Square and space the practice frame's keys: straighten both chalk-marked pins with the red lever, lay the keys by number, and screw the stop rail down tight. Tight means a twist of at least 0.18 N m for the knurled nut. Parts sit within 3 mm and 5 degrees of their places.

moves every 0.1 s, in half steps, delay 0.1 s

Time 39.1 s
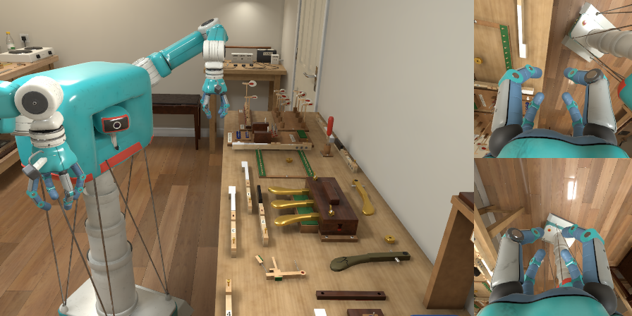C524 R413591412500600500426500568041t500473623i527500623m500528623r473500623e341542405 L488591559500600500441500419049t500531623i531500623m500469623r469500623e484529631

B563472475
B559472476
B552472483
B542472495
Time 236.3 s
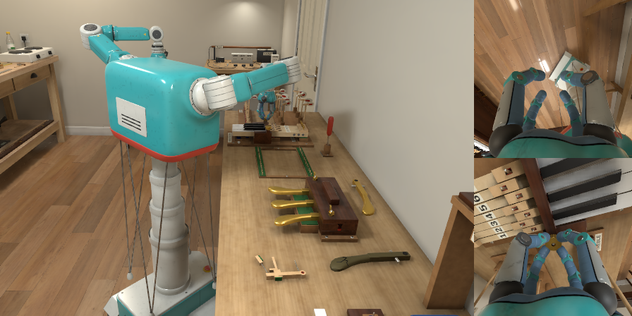C524 R536622661500600501450499587019t500484623i517500623m500517623r484500623e547556590 L404592711500600500587500550036t500525623i525500623m500476623r475500623e335541687

hold
R500496497500492500500t500512494i484500491m500482491r518500490
R500496497500478500500t500504498i494500497m500494497r506500497
R500496497500440500500t500499500i501500500m500501500r499500500
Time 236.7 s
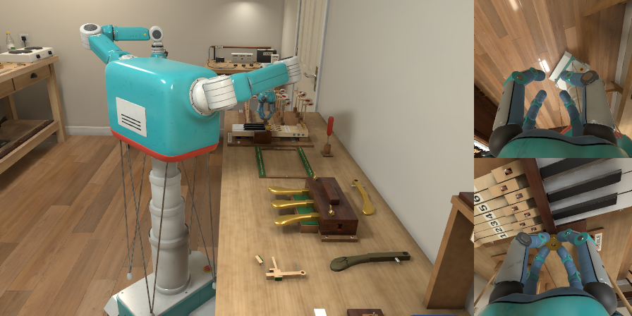C524 R536622661500600501447499585019t500484623i517500623m500517623r484500623e547556590 L404592711500600500587500550036t500525623i525500623m500476623r475500623e335541687

R498496499500402500500t500498500i502500500m500502500r498500500
R498498499501386498500t500497500i503500500m500502500r497500500
R498498499501384498500t500496500i504500500m500503500r497500500
R498498499500384500500t500496500i503500500m500503499r496500499
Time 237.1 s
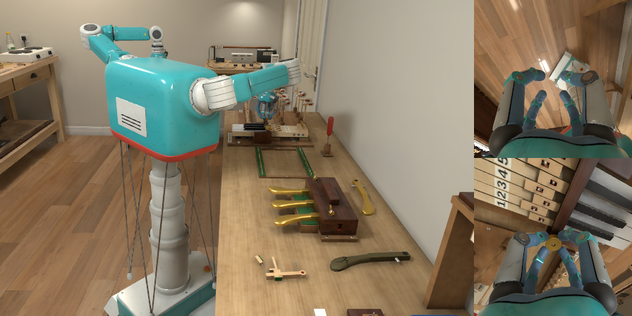C524 R536622661500600501404500529026t500481623i520500623m500521624r480500624e547558590 L404592710500600500587500550036t500525623i525500623m500476623r475500623e335541687

R498496499500386500500m500502499
R498496499501386498500m500501500r498500500
R498498499501384498500
R498498499500384500500
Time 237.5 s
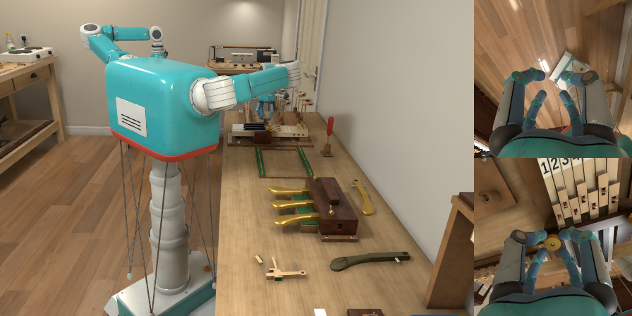C524 R536622661500600501423501436031t500478623i522500623m500523623r477500623e548560590 L404592710500600500587500550036t500525623i525500623m500476623r475500623e335541687

R498498499500384500500
R498496499501384498500
R498496499501384498500
R498496499500384500500
